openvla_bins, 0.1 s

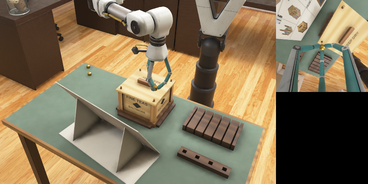R 70 -21 1101, 0 78 63, 52 -54 67, 16, tips 0 -14 199, 13 8 199, -12 7 198. Base. Camera 1691, 0 -78 -62

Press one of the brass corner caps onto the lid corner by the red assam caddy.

128 129 128 128 128 128 1 128 128 128 128 128 128 128 128 128 128 128 128
